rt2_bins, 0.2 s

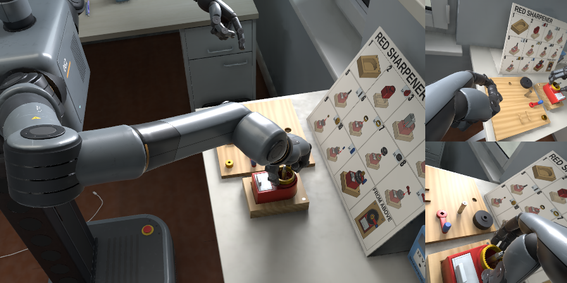R 566 -269 966, 0 0 -100, 75 66 1, 42, tips 17 17 123, 26 75 124, 6 76 125, -13 41 67. L 475 114 1065, -28 -77 -58, -93 7 35, 0, tips 35 -77 94, 30 -110 121, 6 -40 65, -13 -37 60. Base. Camera 389 -866 1690, 3 70 -71, 99 -12 -7

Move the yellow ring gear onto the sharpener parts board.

0 128 128 128 128 128 128 149 128 125 128 128 129 128 128 127 128 128 128 128 128 128 128 128 128 128 255 128 128 128 128 128 128 128 128 128 128 128 128 128 128 128
